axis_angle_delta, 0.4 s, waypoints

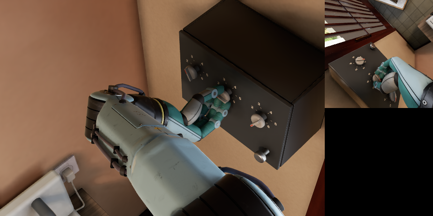R 608 -512 1235, -36 -93 1, -23 8 -97, 16, tips 13 31 124, 21 63 125, 4 60 125, -12 58 122, -28 59 109. Camera 395 62 2014, 31 -52 -80, -90 -43 -6

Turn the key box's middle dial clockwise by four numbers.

position: -0.2 -0.3 0.0; rotation: -0.34 -0.94 0.01 46.8; gripper: 0.0; thumb: 0.6 1.9 -0.6; index: -0.1 -1.1 -0.3; middle: 0.0 -0.4 -0.1; ring: 0.0 0.0 0.0; little: 0.0 0.0 0.0
